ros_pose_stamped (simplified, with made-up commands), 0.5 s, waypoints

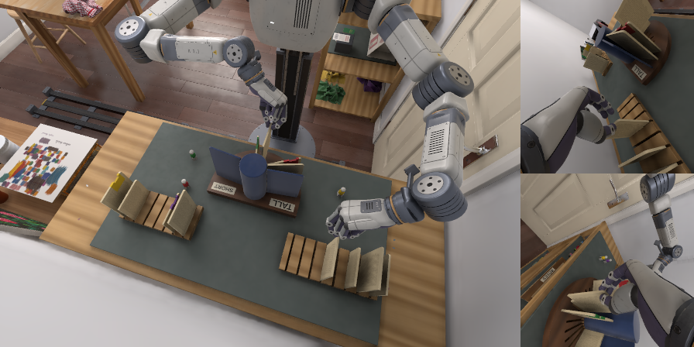R 436 24 1051, 46 5 -89, 1 100 6, 0, tips 15 38 123, 24 53 125, 7 54 124, -10 43 56, -22 42 51. L 712 277 1059, 37 -6 -93, 5 100 -4, 16, tips 15 -31 124, 24 -62 125, 7 -63 125, -10 -41 66, -21 -39 59. Base. Camera 910 128 1678, -43 -13 -89, -27 96 -1
right_pose: {position: {x: 0.4362, y: 0.0235, z: 1.0508}, orientation: {x: 0.011, y: 0.972, z: 0.026, w: 0.235}}
right_gripper: {position: 0.0000}
right_thumb: {thumb_x: 0.0147, thumb_y: 0.0382, thumb_z: 0.1233}
right_index: {index_x: 0.0241, index_y: 0.0526, index_z: 0.1251}
right_middle: {middle_x: 0.0066, middle_y: 0.0535, middle_z: 0.1243}
right_ring: {ring_x: -0.0101, ring_y: 0.0432, ring_z: 0.0558}
right_little: {little_x: -0.0220, little_y: 0.0419, little_z: 0.0507}
left_pose: {position: {x: 0.7118, y: 0.2769, z: 1.0586}, orientation: {x: 0.019, y: 0.981, z: -0.026, w: 0.191}}
left_gripper: {position: 0.0162}
left_thumb: {thumb_x: 0.0148, thumb_y: -0.0313, thumb_z: 0.1241}
left_index: {index_x: 0.0240, index_y: -0.0624, index_z: 0.1253}
left_middle: {middle_x: 0.0066, middle_y: -0.0626, middle_z: 0.1250}
left_ring: {ring_x: -0.0101, ring_y: -0.0407, ring_z: 0.0662}
left_little: {little_x: -0.0213, little_y: -0.0390, little_z: 0.0594}
base: {forward: 0.0000, left: 0.0000, turn_left: 0.000}

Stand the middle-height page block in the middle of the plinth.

right_pose: {position: {x: 0.4588, y: 0.0189, z: 1.0391}, orientation: {x: 0.026, y: 0.964, z: 0.047, w: 0.262}}
right_thumb: {thumb_x: 0.0167, thumb_y: 0.0527, thumb_z: 0.1178}
right_index: {index_x: 0.0217, index_y: 0.0443, index_z: 0.1216}
right_middle: {middle_x: 0.0057, middle_y: 0.0457, middle_z: 0.1199}
right_ring: {ring_x: -0.0102, ring_y: 0.0435, ring_z: 0.0556}
right_little: {little_x: -0.0216, little_y: 0.0419, little_z: 0.0506}
left_pose: {position: {x: 0.7119, y: 0.2771, z: 1.0591}, orientation: {x: 0.020, y: 0.981, z: -0.025, w: 0.192}}
left_gripper: {position: 0.0163}
left_thumb: {thumb_x: 0.0149, thumb_y: -0.0312, thumb_z: 0.1241}
left_middle: {middle_x: 0.0065, middle_y: -0.0627, middle_z: 0.1249}
left_ring: {ring_x: -0.0102, ring_y: -0.0407, ring_z: 0.0658}
left_little: {little_x: -0.0216, little_y: -0.0397, little_z: 0.0586}
base: {forward: 0.0000, left: -0.0004, turn_left: 0.000}
